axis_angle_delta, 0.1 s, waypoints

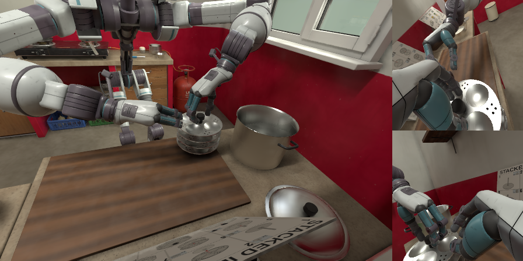R 720 -34 172, -10 84 -54, 90 31 31, 14, tips 21 41 153, 34 75 155, 9 75 155. L 701 84 156, 0 0 -100, -26 97 0, 49, tips 21 -23 153, 34 -92 154, 9 -92 154. Base. Camera 1163 -236 480, -68 45 -58, 50 86 8

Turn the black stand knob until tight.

right position: 0.0 0.0 0.0; rotation: -0.47 -0.17 0.87 0.2; gripper: 1.4; thumb: 0.0 0.0 0.0; index: 0.0 0.0 0.0; middle: 0.0 0.0 0.0
left position: -0.2 -0.1 0.1; rotation: -0.02 0.00 1.00 25.2; gripper: 5.0; thumb: 0.0 0.0 0.0; index: 0.0 0.0 0.1; middle: 0.0 0.0 0.0
base: 0.0 0.0 0.0
